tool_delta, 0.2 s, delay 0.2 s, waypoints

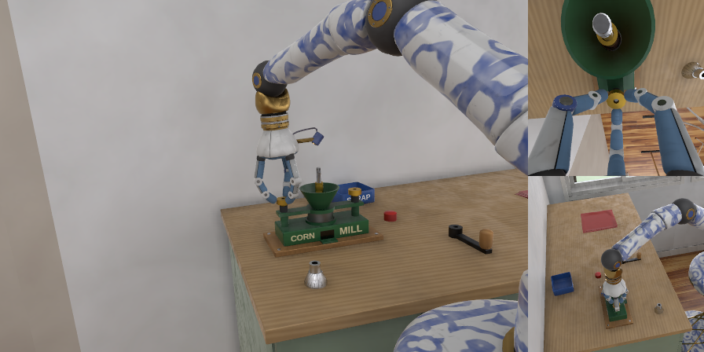R 22 253 854, 4 100 0, -39 2 -92, 28, tips 0 -22 146, 18 12 147, -18 12 147. Base. Camera 369, -2 23 97, 100 8 0

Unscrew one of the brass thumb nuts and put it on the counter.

R500500500500500608504t500498500i502501500m498500499 B500500500
